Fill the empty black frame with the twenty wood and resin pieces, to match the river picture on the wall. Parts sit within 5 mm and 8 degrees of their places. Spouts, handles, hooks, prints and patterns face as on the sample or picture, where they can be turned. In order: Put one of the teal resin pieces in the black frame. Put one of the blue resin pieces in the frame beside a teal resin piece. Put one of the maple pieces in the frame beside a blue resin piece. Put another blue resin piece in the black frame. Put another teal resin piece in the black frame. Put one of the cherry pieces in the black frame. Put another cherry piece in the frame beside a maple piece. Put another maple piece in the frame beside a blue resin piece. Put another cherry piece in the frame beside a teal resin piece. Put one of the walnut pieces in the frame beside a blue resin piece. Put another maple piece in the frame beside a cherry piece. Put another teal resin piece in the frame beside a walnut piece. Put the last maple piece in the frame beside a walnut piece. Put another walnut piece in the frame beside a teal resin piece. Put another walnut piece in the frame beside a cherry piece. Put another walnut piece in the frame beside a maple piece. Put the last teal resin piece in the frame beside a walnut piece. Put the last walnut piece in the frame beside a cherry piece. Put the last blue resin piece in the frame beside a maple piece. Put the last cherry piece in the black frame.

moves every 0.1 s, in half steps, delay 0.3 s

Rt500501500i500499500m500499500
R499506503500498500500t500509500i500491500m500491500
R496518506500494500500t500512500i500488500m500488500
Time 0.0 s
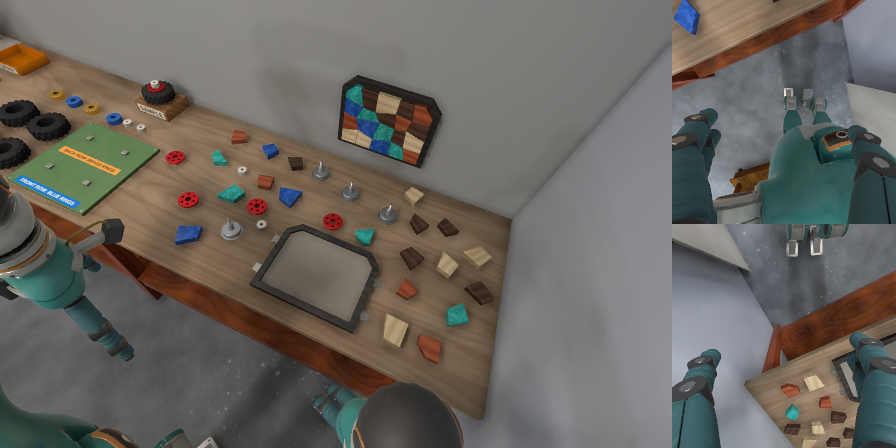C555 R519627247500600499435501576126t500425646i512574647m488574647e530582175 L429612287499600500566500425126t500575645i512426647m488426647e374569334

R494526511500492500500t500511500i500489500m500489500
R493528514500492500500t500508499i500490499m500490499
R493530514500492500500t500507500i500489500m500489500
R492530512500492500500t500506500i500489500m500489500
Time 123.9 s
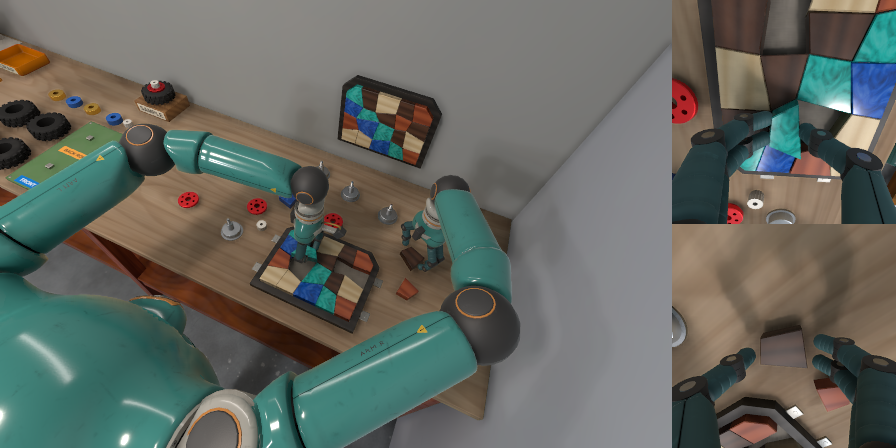C555 R566677348499600500553501415058t500462645i512537647m488537646e552598278 L496674348498600499463499407025t500523645i512481646m488479646e424608359

R500502500t500505500i500495500m500495500 L500500500
R497502499t500499500i500495500m500500501
Rt500499500i500495500m500501500
Ri500495500
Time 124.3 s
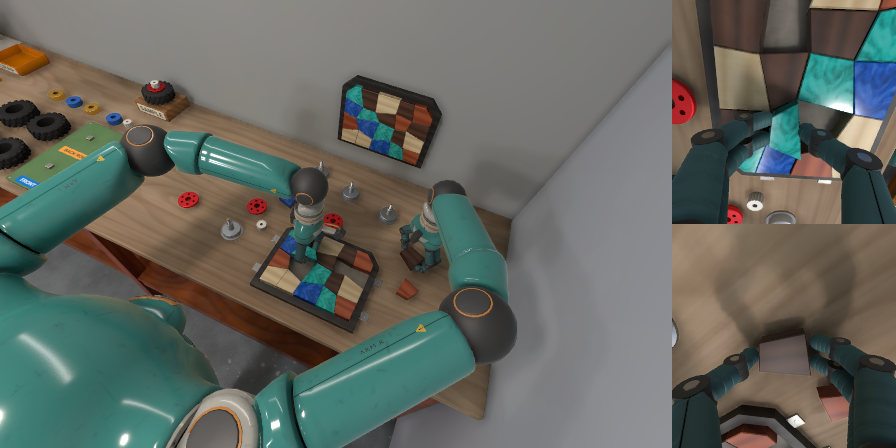C555 R566679349499600500553501415049t500467645i512533647m488533647e552599279 L496674348498600499463499407025t500523645i512481646m488479646e424607359

Rt500505499i500498499m500496499
Rt500510499i500496499m500493499
Rt500514497i500494498m500490498 Lt500492497i500505498m500507498
Ri500493498m500491498 Lt500497499i500502499m500502499
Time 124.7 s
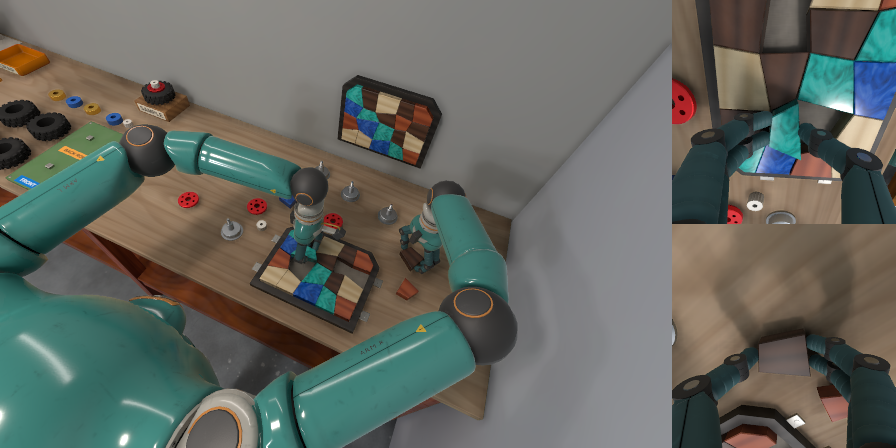C555 R566680348499600500553500415049t500466645i512529647m488534647e552599278 L496674348498600499463499407025t500523645i512481646m488479646e424607359

Ri500491498m500490498 Lt500501500i500499500m500499500
Lt500502500i500498500m500498500
Lt500503500i500497500m500497500
Lt500504500i500496500m500496500
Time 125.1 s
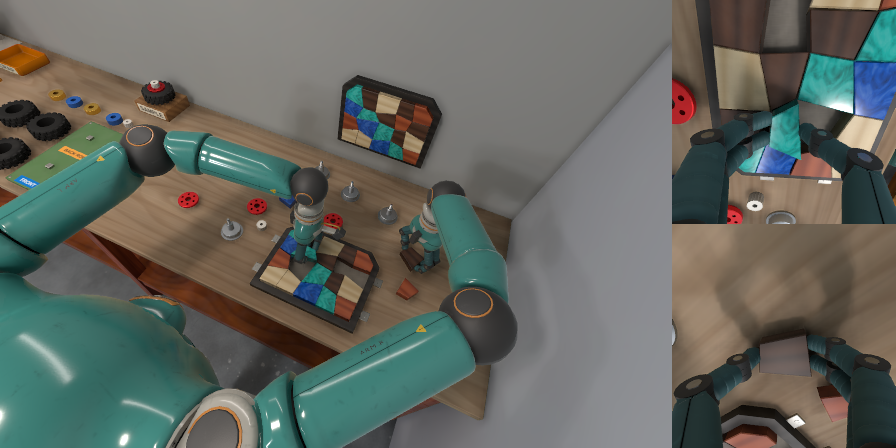C555 R565680348499600500553501415045t500469645i512529646m488532646e552599278 L496674348498600499463499407027t500524645i512480646m488478647e424607359

Lt500502500i500495500
hold
hold
hold
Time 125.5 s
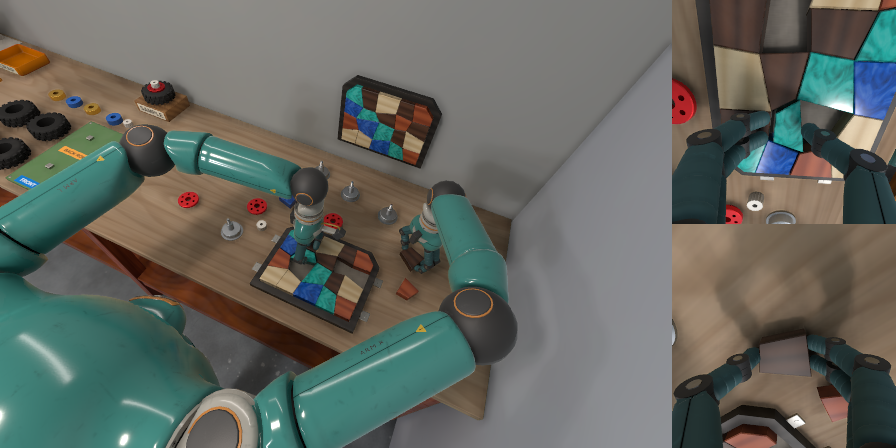C555 R566680348499600500553501415045t500469645i512529646m488532646e552599278 L496674348498600499463499407034t500527646i512476647m488475647e424607359

L500490500t500504500i500495500m500496500
L500480500502500499500t500512500i500487500m500488500
L499480503509494496500t500516500i500483500m500484500
L498488505518488492500i500487500
L497494508520486491500
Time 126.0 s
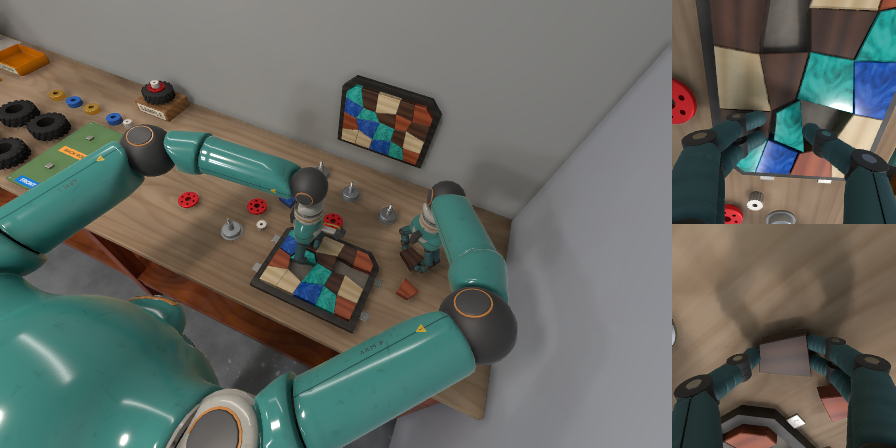C555 R566680348499600500553501415045t500469645i512529646m488532646e552599278 L496673348498600500463499407039t500529646i512472647m488472647e423606359

L497498508518488492500t500503500
L499500507515490494500
L498502505509494496500
L499510503
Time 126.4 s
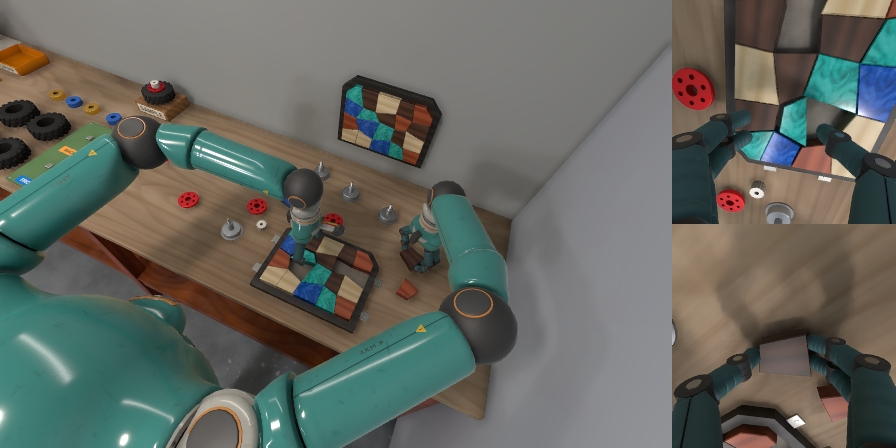C555 R565680348499600500553501415045t500469645i512529646m488532646e552599278 L495670350503599512471512405068t500543646i512458647m488458647e422602359

L500518500
L500518500500500500500
L500514500
L500512500
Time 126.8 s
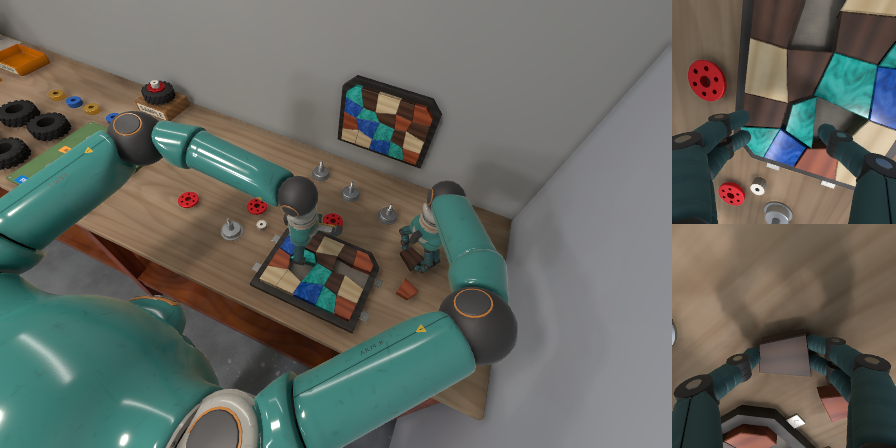C555 R565680348499600500553501415045t500469645i512529646m488532646e552599279 L495672351505598518474519405069t500544646i512458647m488458647e421602359

L500510500
L501506502
L502502506
L502500506
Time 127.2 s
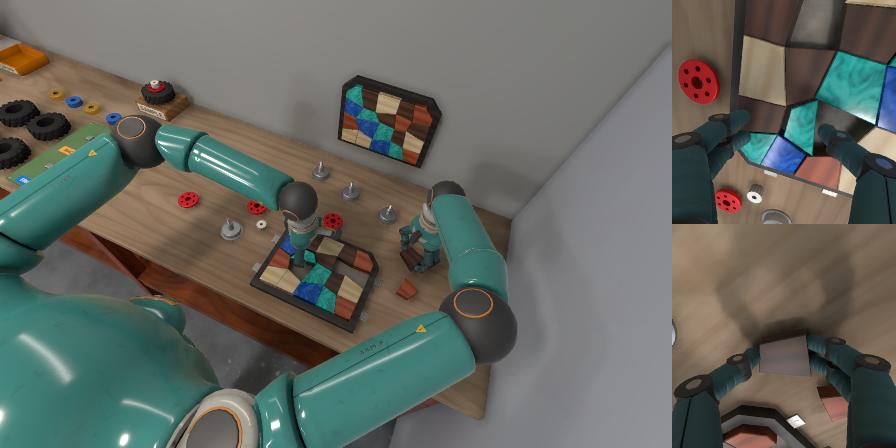C555 R565680348499600500553501415045t500469645i512529646m488532646e552599278 L495674351505598518474519405069t500544646i512458647m488458647e422603360

L500500506
L501500508
L501500508
hold
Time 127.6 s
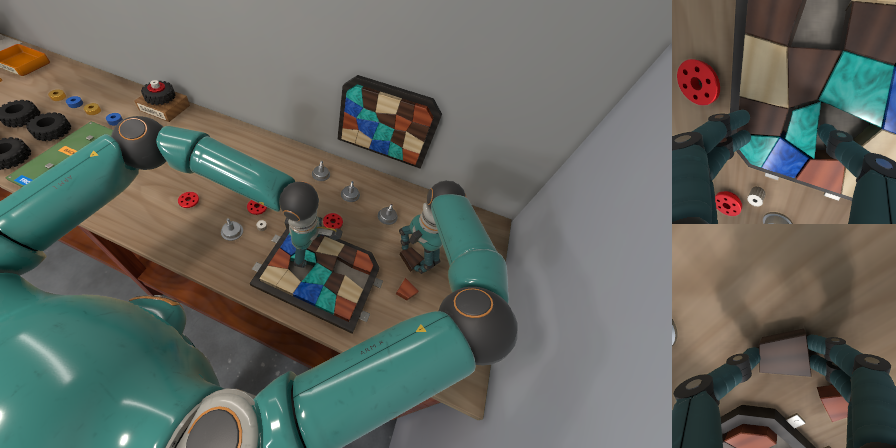C555 R565680348499600500553501415045t500469645i512529646m488532646e552599278 L495675352505598518474519405069t500544646i512458647m488458647e422604360

hold
L499496498
L500492496
L500486496
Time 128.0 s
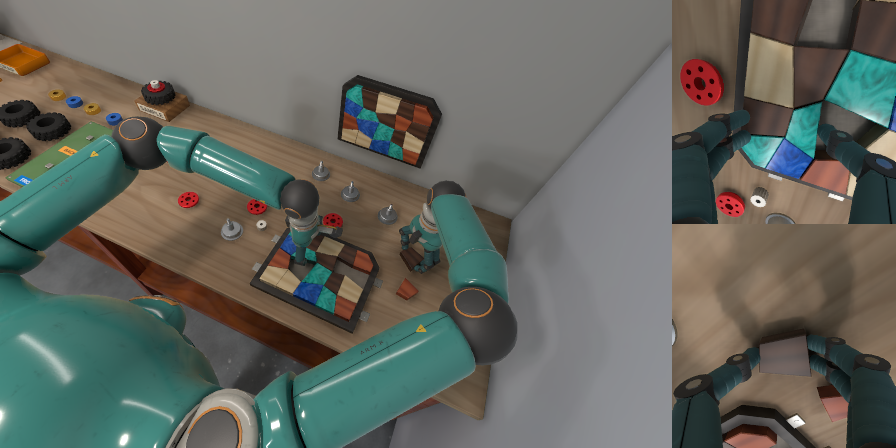C555 R566680348499600500553501415045t500469645i512529646m488532646e552599278 L496675353505598518474519405069t500544646i512458647m488458647e422604360

L498478496
L499470498
L500468500
L501480502
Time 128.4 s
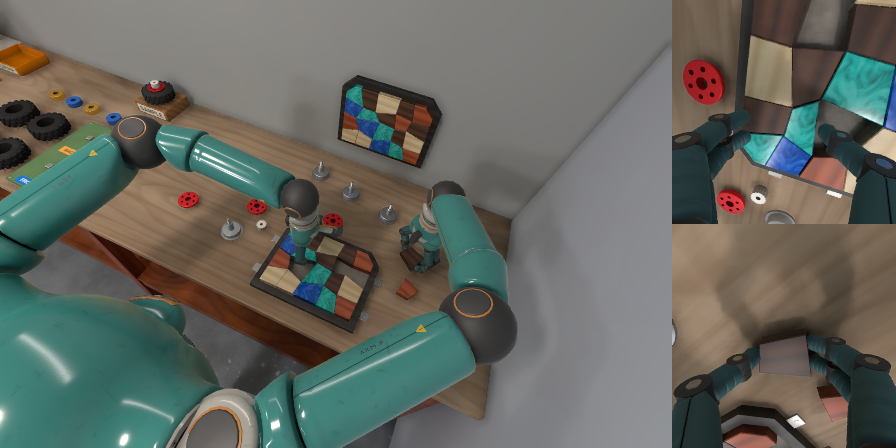C555 R566680348499600500553501415045t500469645i512529646m488532646e552599278 L495673352505598518474519405069t500544646i512458647m488458647e421602360

hold
L500500500
hold
R500496500 L498498501t500496500i500503500m500503500
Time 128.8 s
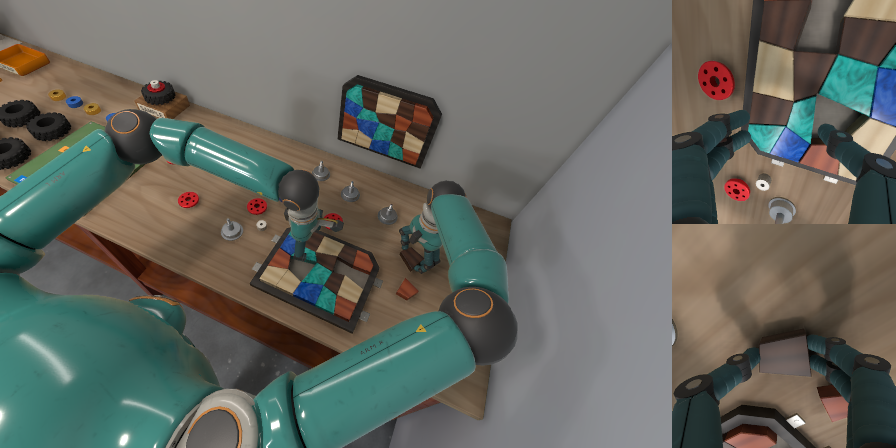C555 R566680348499600500553501415045t500469645i512529646m488532646e552599278 L496668352505598518474519405069t500544646i512458647m488458647e421600359

R500486500 L497488508t500497500m500502500
R500472500500498500500 L493480520498504501500t500497500m500503500
R492450497500492500500 L484482546494506502500t500496500i500503500m500503500
R478432490500484500500 L473490570493508503500t500499500i500501500m500501500
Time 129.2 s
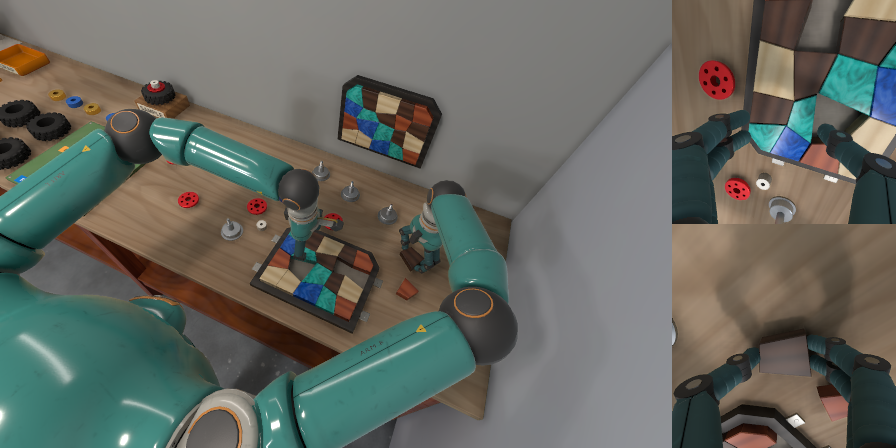C555 R566678348499600500553501415045t500469645i512529646m488532646e552598278 L495667353505598518474519405065t500542646i512459647m488459647e421600360

R452434479500478500500 L467496587490510502500
R423448467500474500500e499460461 L466498595490512502500
R409470460499472498500 L466500599491510504500
R402488459498472501500 L465498597491510504500
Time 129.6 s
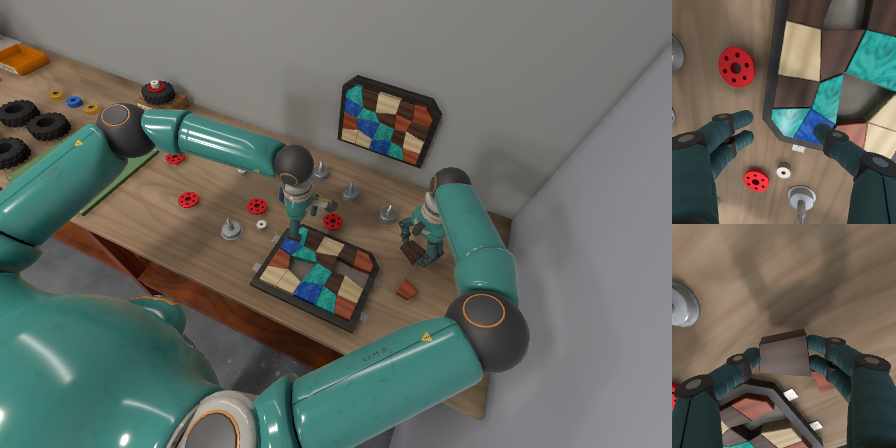C555 R560666346499600501562501422045t500469645i512529646m488532646e553593273 L490664367504599512468513406061t500540646i512461647m488461647e414600364

R402504459498474501500 L468502594491510504500
R410512462500476500500 L470504589493510503500
R431528470498478501500 L475514569494510502500
R455540480498482501500 L483524548494508502500
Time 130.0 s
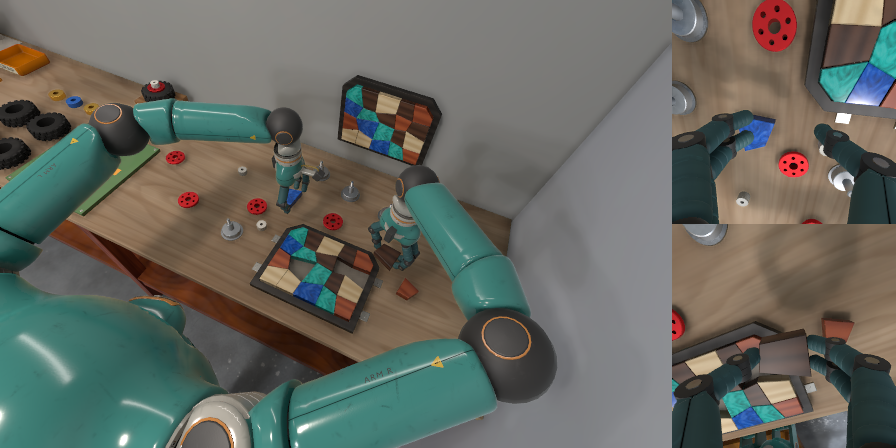C555 R539662338500600500577500436045t500469645i512529646m488532646e553588266 L483664388502600504461505408062t500540646i512461647m488461647e409604368

R476540490499488503500 L493528525
R492530497501494502500 L499524507501502502500
R497516499 L500512500
hold
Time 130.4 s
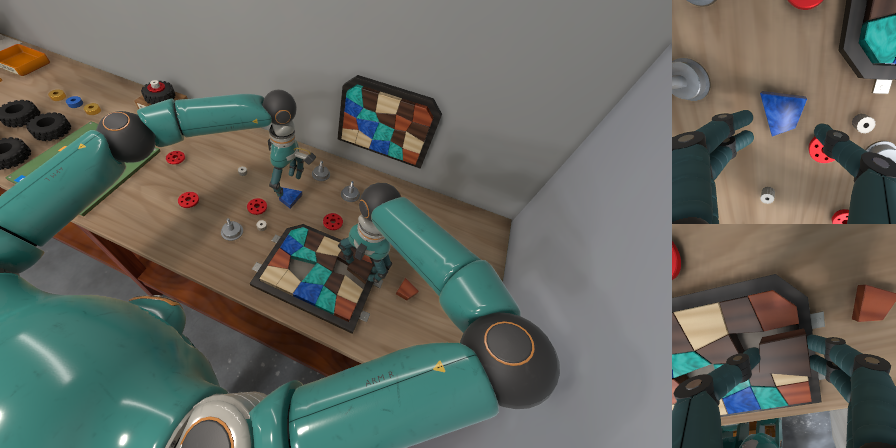C555 R528669333500600500585500447045t500469645i512529646m488532646e553589266 L479669398500600499456499410062t500540646i512461647m488461647e411609367

hold
hold
hold
hold
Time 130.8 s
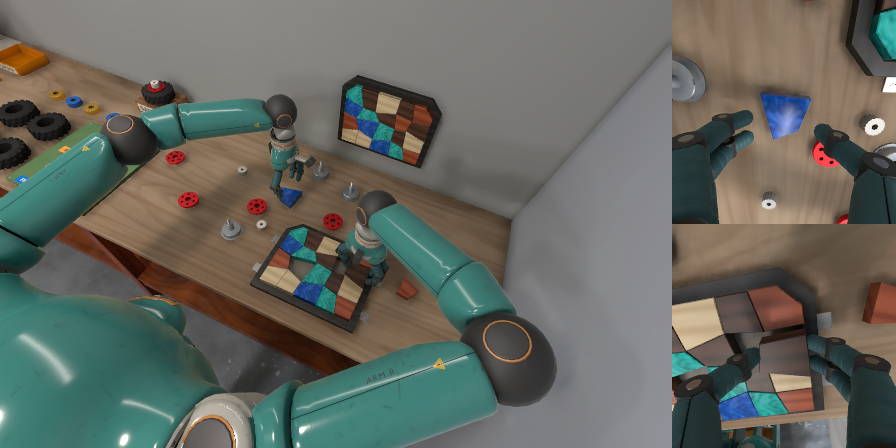C555 R528672333499600500585501448045t500469645i512529646m488532646e553590267 L479670398500600500456500410062t500540646i512461647m488461647e411609367

hold
R503500501
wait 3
R500510500 L498512501
R500522500 L497526503498500501500t500498500i500503500m500503500
R500526500 L497534503t500496500
